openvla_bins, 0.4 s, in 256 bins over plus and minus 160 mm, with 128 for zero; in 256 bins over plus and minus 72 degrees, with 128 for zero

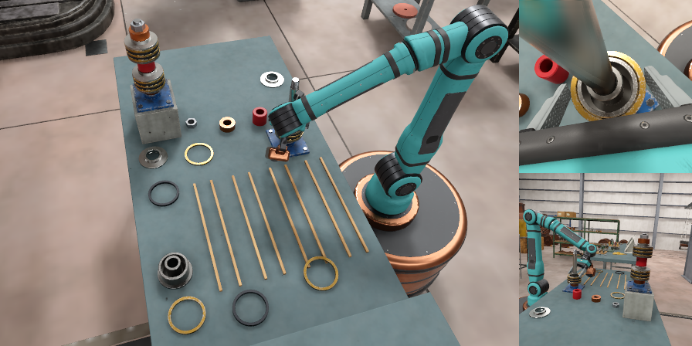R 104 -175 1416, 12 -10 99, 98 19 -10, 99. Camera 1111, 4 -62 -79

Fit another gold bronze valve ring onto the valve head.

128 129 125 128 128 128 255
